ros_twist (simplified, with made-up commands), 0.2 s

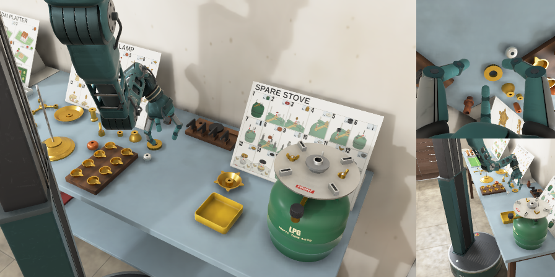R 288 336 73, 0 -1 -100, -86 51 -1, 70, tips 0 -43 152, 37 22 152, -37 22 153. Base. Camera 36 -788 928, 28 74 -61, 94 -35 0

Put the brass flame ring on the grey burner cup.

twist: {linear: {x: -0.069, y: 0.118, z: -0.067}, angular: {x: 0.01, y: 0.00, z: 0.04}}
gripper: {position: 0.070}
thumb: {thumb_x: 0.000, thumb_y: 0.000, thumb_z: 0.000}
index: {index_x: 0.000, index_y: 0.000, index_z: 0.000}
middle: {middle_x: 0.000, middle_y: 0.000, middle_z: 0.000}
cmd_vel: {linear: {x: 0.000, y: 0.000}, angular: {z: 0.00}}
